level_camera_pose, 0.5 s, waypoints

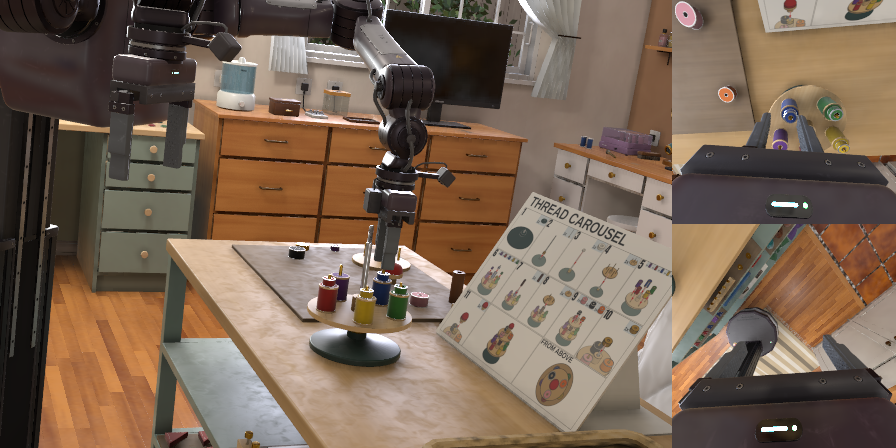R -192 204 1107, -1 100 0, -33 0 -94, 110. L 132 398 1566, 0 100 1, 21 1 -98, 38. Base. Camera 542, 3 22 98, 99 -13 0
R452551527499600500467500406110 L533599641500600501521501402038 B500500500

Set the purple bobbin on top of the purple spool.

R452551527500600500467500406110 L528602684499600501510501401038
